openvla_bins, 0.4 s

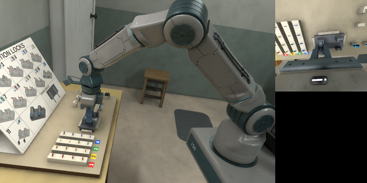R -188 103 811, -14 87 47, 3 -47 88, 16. Base. Camera 1390, 14 -87 -47

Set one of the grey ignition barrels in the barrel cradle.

128 129 129 128 128 128 66 128 128 128
